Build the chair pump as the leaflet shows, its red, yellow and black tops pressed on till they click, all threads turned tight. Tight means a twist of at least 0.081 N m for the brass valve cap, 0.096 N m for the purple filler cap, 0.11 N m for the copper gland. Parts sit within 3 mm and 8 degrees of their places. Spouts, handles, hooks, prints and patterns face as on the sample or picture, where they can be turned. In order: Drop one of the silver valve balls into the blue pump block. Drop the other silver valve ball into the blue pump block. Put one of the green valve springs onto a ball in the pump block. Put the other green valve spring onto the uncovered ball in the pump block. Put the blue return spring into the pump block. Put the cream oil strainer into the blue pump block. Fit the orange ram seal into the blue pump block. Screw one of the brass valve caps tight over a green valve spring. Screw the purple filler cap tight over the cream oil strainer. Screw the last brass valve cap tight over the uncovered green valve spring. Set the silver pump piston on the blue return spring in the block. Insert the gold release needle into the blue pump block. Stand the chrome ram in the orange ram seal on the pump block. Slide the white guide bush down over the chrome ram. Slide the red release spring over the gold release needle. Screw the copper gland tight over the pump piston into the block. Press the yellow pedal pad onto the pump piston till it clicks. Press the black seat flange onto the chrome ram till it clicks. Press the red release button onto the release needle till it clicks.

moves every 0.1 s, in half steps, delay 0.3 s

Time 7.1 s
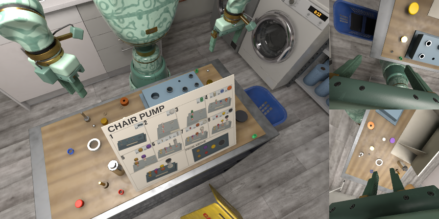C561 R434608324507599491589489456030e374574366 L562644408500600500410500457110e600587467

R471600513508562502500 L522508512
R478604508506560501500
R485604505504556501500
R489602506504552501500
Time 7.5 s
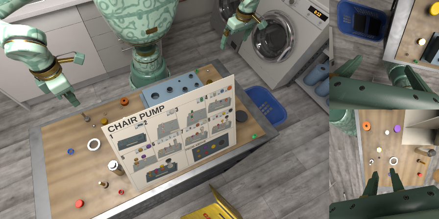C561 R423627328504600495558493419030e363578374 L575649416500600500410500457110e602587482

R491600504504548501500
R493592503504542501500
R497578504502534502500
R499566504500526502500
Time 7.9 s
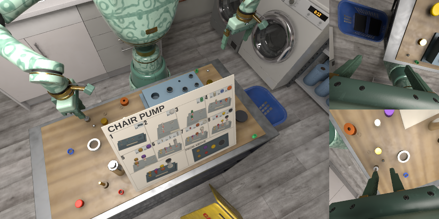C561 R420651330502600498518498402030e363584375 L575649416500600500410500457110e602587483

R500552502500518500500
R498542502500512500500
R500522500500506500500
R500506500
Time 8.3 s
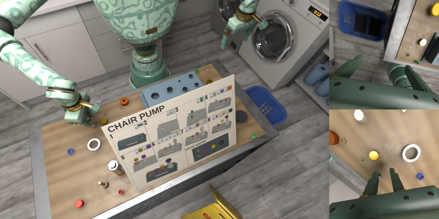C561 R420668330500600500494500400030e366590374 L575649416500600501410500457110e602587483

hold
hold
R500510500
R498520500
R500524500
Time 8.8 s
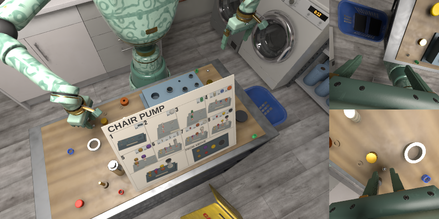C561 R419672330501600500490500401030e367592374 L575649416500600501410500457110e602587483

R500522500
R500512502
hold
hold
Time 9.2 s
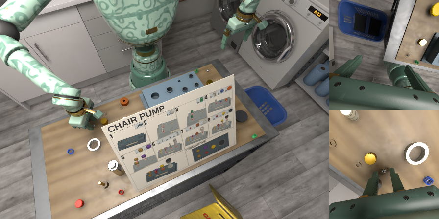C561 R419676330501600500490500401030e368594374 L575649416500600501410500457110e602587483

R498500500
hold
R500500500
R500502500
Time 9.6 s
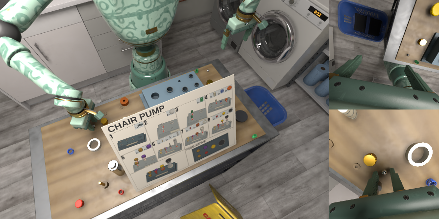C561 R419678330501600500490500401030e368595374 L575649416500600501410500457110e602587483

R500506500
R500508502
R500508502
R500508500
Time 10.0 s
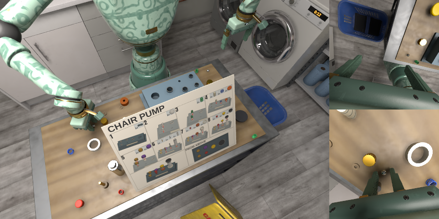C561 R419678330501600500490500401030e368595373 L575649416500600501410500457110e602587483

R502508500
R502506500
R500500500
hold
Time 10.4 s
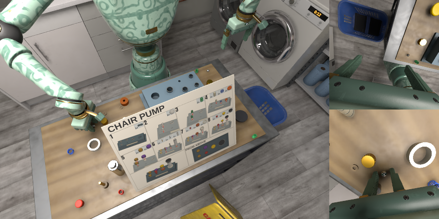C561 R419680330501600500490500401030e369596373 L575649416500600501410500457110e602587483

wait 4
R500496500
R502494500500500500481
hold
hold
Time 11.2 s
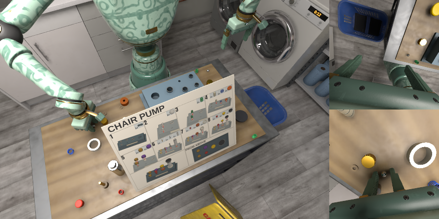C561 R419680330501600500490500401030e369596373 L575649416500600501410500457110e602587483

hold
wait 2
R500482502500502500500
R503460505500506500500
R520444512500510500500
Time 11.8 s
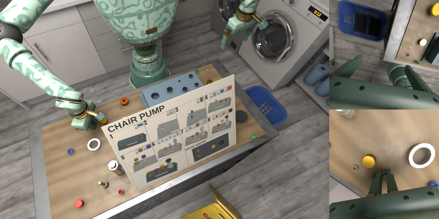C561 R420680330501600500490500401012e369596373 L575649416500600501410500457110e602587483

R539438520500512500500
R563448532500516500500
R581462542500520500500
R589476548502524500500
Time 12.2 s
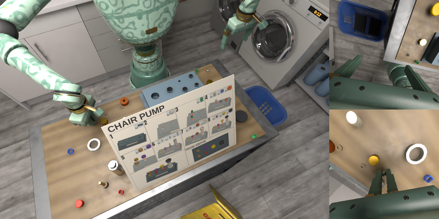C561 R423670331501600500485500401012e368593373 L575649416500600501410500457110e602587483

R593486548502526500500
R593492548500526500500
R591492548500526498500
R592492550500528498500
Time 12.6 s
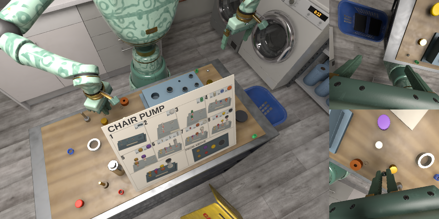C561 R440663341500600500469500405012e373592369 L575649416500600501410500457110e602587483

R593492548500530500500
R593492548500528500500
R593492548500528498500
R592492550500530498500
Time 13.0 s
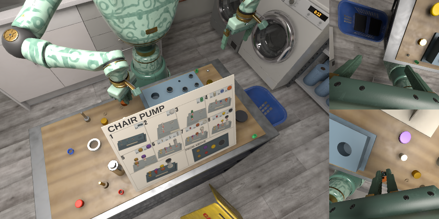C561 R461661352500600500450500413012e387595363 L575649416500600501410500457110e602587483

R591492548500530500500
R591492548500528500500
R591492548500526498500
R592492550500526498500
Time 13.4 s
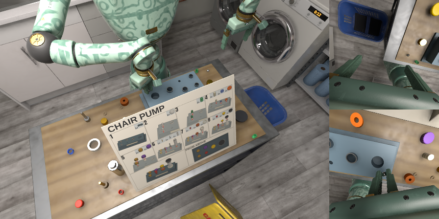C561 R482660363500600500432500427012e407596358 L575649416500600501410500457110e602587483

R591492548500524498500
R593494548500524498500
R591496548500522498500
R585504545500518498500
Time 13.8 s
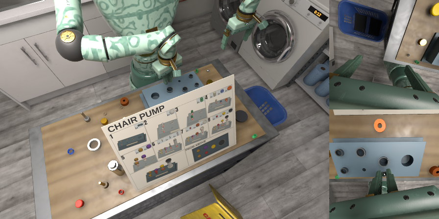C561 R502658373500600500418500442012e429595358 L575649416500600501410500457110e602587483

R574514539498514498500
R548524526498510498500
R520528512500506498500
R504518503
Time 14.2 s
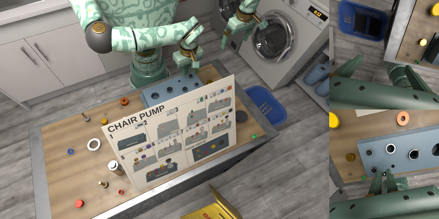C561 R521659384500600501410500456012e449594365 L575649416500600501410500457110e602587483

R500506500
hold
hold
R500502500
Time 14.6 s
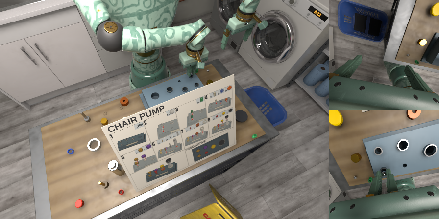C561 R526663386501600501409501459012e456597370 L575649416500600501410500457110e602587483

R500506500
R500508500
R500510500
R500508502
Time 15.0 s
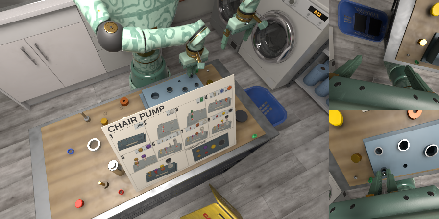C561 R526664386501600501409501459012e456597370 L575649416500600501410500457110e602587483

hold
hold
hold
R500500500500500500511
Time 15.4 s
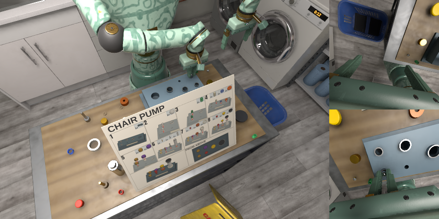C561 R527666386501600501409501459012e456599370 L575649416500600501410500457110e602587483

hold
hold
R498498500
hold
hold
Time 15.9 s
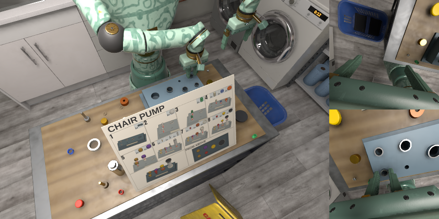C561 R527666386501600501409501459023e456599371 L575649416500600501410500457110e602587483

hold
R496484499500496500500 L481512492500508500500
R489468494500490500500 L463524483500516500500
R466462477500476502500 L448534476500526500500
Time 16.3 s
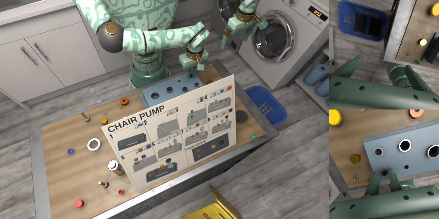C561 R526666386501600501409501459023e456599370 L575649416500600501410500457110e602587483

R440462462500462502500 L440540472500534500460
R424470451500450500500 L439540470500536500460
R415476445500442500500 L439540470498538500460
R411480442500438502500e408502472 L442544473498538500460
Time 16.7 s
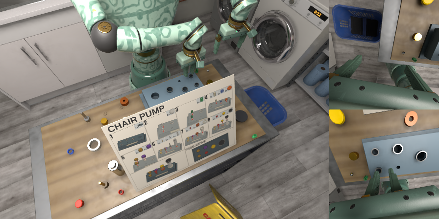C561 R521659383500600500415500447023e453595367 L567655412500600501404500472110e601591476

R411482442500434502500 L446550475500534500500
R411482442500434502500 L465550483500526500500
R411482442500436502500 L483544493498516500500
R413482445502442502500 L494526499
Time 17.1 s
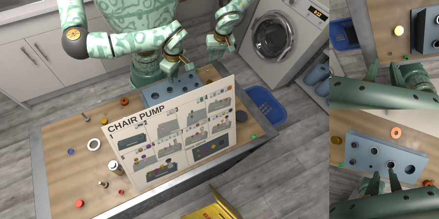C561 R503654370501600500447500415023e433594359 L553665405500600501400500500030e596599464

R418482450502452502500
R437486459500466502500 L500498500500500500500
R457492471500478502500
R478496486
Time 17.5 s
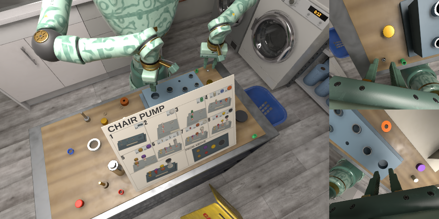C561 R484650358501600500490500400023e413593357 L550673404500600501401500511030e592605460

R494498497500498500500
hold
hold
hold
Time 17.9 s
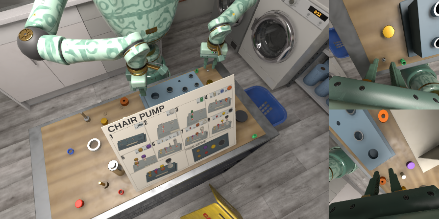C561 R476648353500600500504500400023e403592357 L550673403500600501401500511030e592605460

hold
L501512504
L501526506
L499528504
L500524502
L500514500
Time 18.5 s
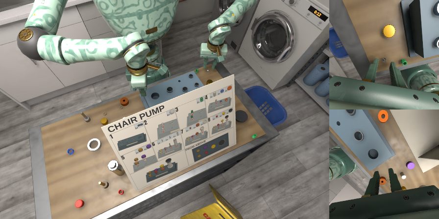C561 R476648353501600500504500400023e403592357 L550675404500600501401500511030e592606461

hold
hold
L500500502
L500504502
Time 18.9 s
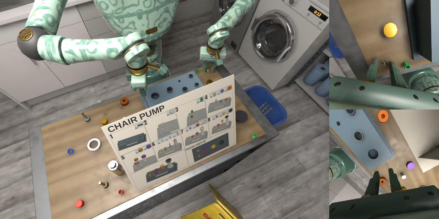C561 R476648353501600500504500400023e403592357 L550679404500600501401500511030e591608461

L500508500
L500508500
L500506500
L500506500
L500508500
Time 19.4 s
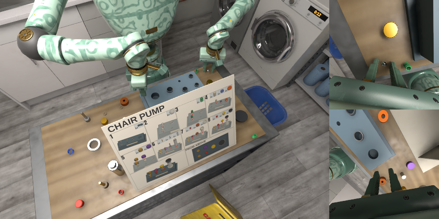C561 R476648353501600500504500400023e403592357 L550681404500600501401500511030e591609461

L500500500
hold
hold
hold
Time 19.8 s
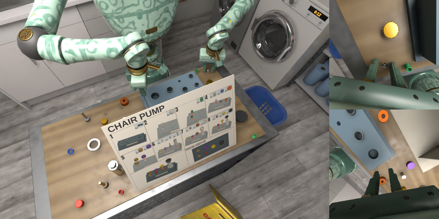C561 R476648353501600500504500400023e403592357 L550682404500600501401500511030e590609461

hold
hold
L500496500
L500494500500500500481
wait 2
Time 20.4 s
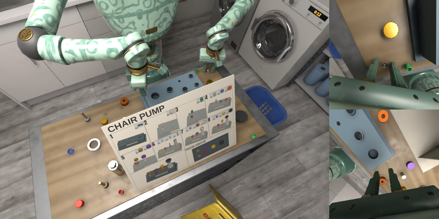C561 R476648353501600500504500400023e403592357 L550682404500600501401500511030e590609461

hold
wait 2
L498480498
L493460493
L483446472
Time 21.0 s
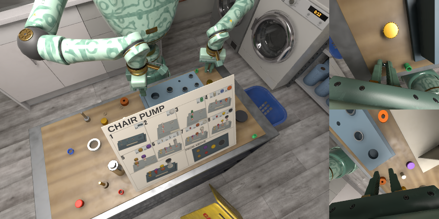C561 R476648353501600500504500400023e403592357 L550681404500600501401500511013e590609461

L469440451
L460444435
L455448428
L452456423
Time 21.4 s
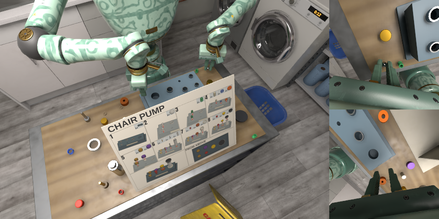C561 R476648353500600500504500400023e403592357 L547672400500600500401500511013e591606458

L452464423
L459482437
L468500453
L483518472
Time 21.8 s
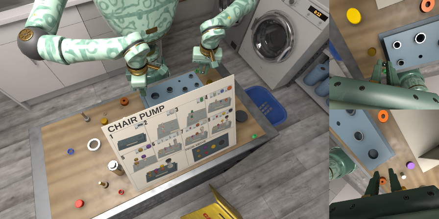C561 R476648353500600500504500400023e403592357 L537661383500600501401500511013e584601441

L494528489
L500520498
hold
L500500502
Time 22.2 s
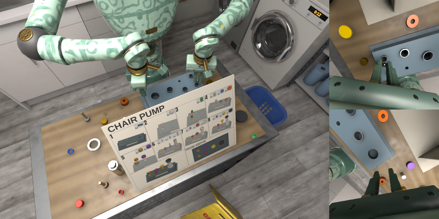C561 R476648352501600500504500400023e403592357 L531663374500600501401500511013e575601431

hold
L500500502
hold
hold
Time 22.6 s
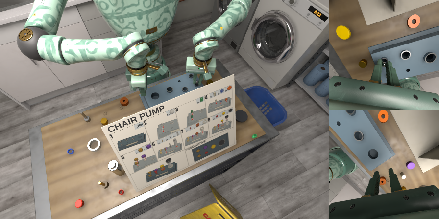C561 R476648353501600500504500400023e403592357 L532665374500600501401500511013e574602431

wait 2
L500502502
L500506502
L500508500
L500510500
L500508500
L500502502498500500500
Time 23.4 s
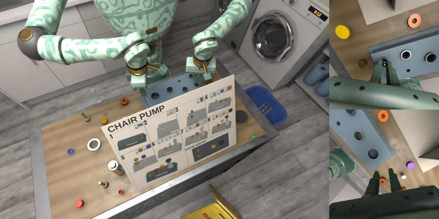C561 R476648353501600500504500400023e403592357 L531665374500600501401500511013e574603432

hold
hold
hold
L500500500500500500511
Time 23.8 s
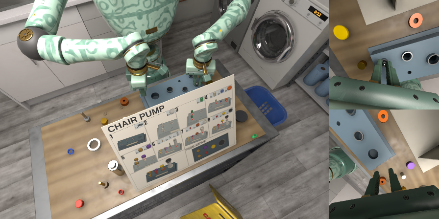C561 R476648352501600500504500400023e403592357 L532667374500600500401500511013e574604432

hold
hold
hold
hold
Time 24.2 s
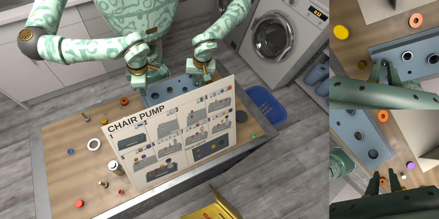C561 R476648352501600500504500400023e403592357 L532667374500600500401500511024e574604432

hold
hold
L499482504
L502466511500502500506
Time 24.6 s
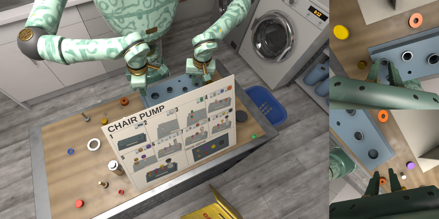C561 R476648353501600500504500400023e403592357 L532667374500600500401500511024e574604432

L506464534500508500500
L508470563500514500500
L512488586502520500500
L516510597502522500500
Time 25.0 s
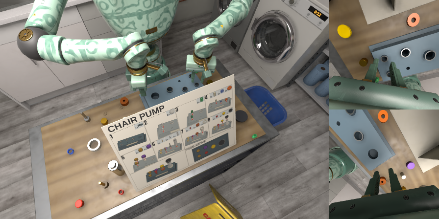C561 R476648352501600500504500400023e403592357 L532662376500600500401500512030e576602432

L514534594502522500500e535528570
L511550582502522500500
L506552552502516500500
L502544523500508500500
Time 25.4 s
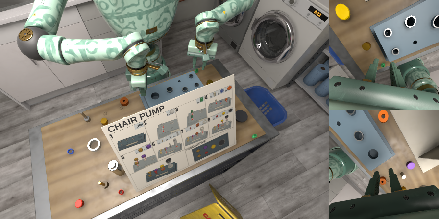C561 R476648353501600500504500400023e403592357 L535662394500600499404500527030e585600443

L501524506
hold
hold
hold
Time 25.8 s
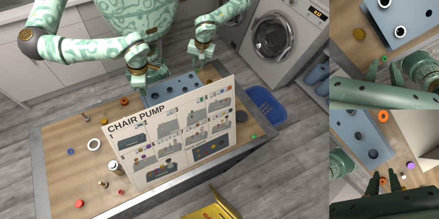C561 R476648353501600500504500400023e403592357 L536672404500600500407500536030e588608453

L500500500
L500508500
L498522498
L498530498
L498528500
L500518502
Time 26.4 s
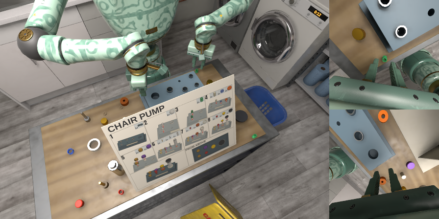C561 R476648353501600500504500400023e403592357 L536673404500600500407500536030e588608454

L500508500
hold
hold
L500498502500500500481
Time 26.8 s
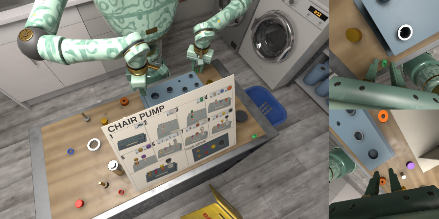C561 R476648353501600500504500400023e403592357 L536679403500600500407500536030e586611454

hold
hold
hold
hold
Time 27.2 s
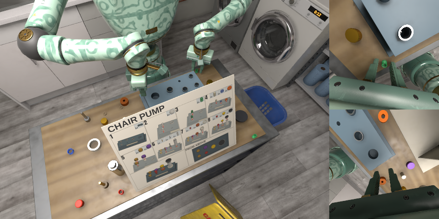C561 R476648353501600500504500400023e403592357 L536679403500600500407500536024e586612454

hold
hold
hold
L498498498
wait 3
L500478502
L498456500
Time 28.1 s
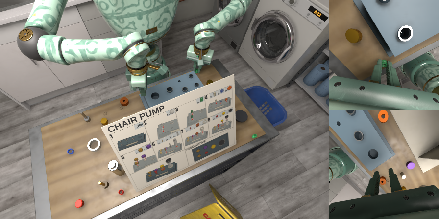C561 R476648352501600500504500400023e403592357 L536679403500600500407500536013e586612454

L494434489
L486420477
L475424459
L466440443
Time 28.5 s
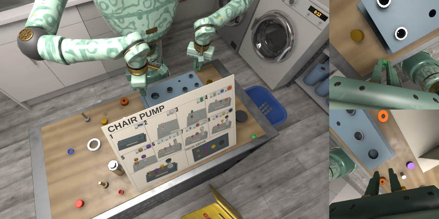C561 R476648353501600500504500400023e403592357 L535672403500600500407500536013e587609453

L463470438
L468498445
L480522466
L492532486
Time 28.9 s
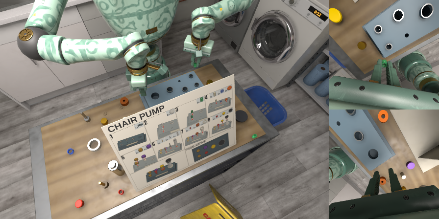C561 R476648353500600500504500400023e403592357 L530657392500600500407500536013e585600442

L498522498
hold
L500500502
hold
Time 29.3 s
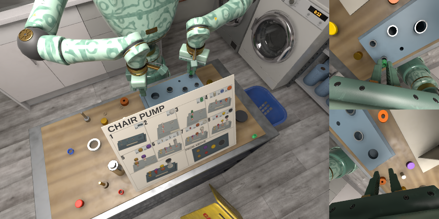C561 R476648353500600500504500400023e403592357 L526662386500600500407500536013e579602435

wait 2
L500502500
L500506500
L500508500
L500508500
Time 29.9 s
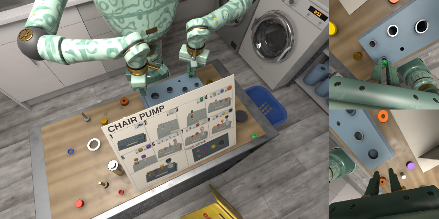C561 R476648353501600500504500400023e403592357 L526663386500600500407500536013e578603436

L500508502
L500510502
L500510502
L500514500
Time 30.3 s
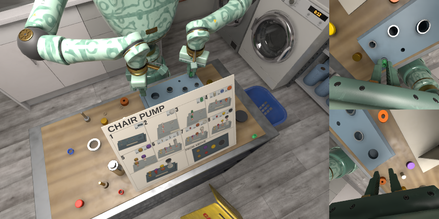C561 R476648353501600500504500400023e403592357 L526664386500600500407500536013e578604436

hold
L500502500
hold
hold
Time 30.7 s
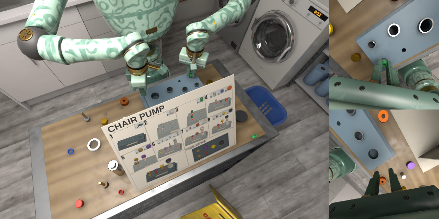C561 R476648353501600500504500400023e403592357 L526667386500600500407500536013e578605436

hold
L500498500500502500511
hold
hold
hold
